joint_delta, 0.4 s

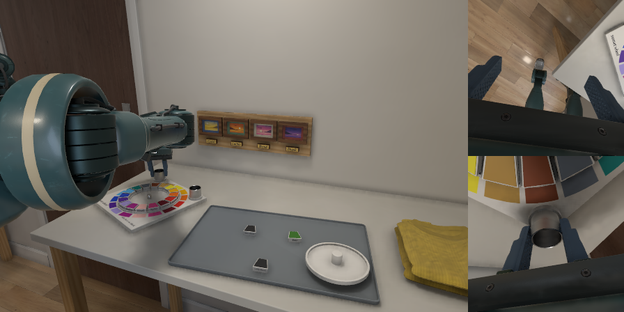R joints 80 19 -88 47 -104 66 -154, 680 -180 45, 31 2 -95, -8 100 0, 36. L joints 103 35 -93 89 -79 95 -126, 498 161 222, 0 0 -100, 0 -100 0, 110. Torso joints 394. Base. Camera -356 -425 450, 95 -2 -32, -3 -100 -2

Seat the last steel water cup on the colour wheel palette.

R500502499504500502502492 B500500500
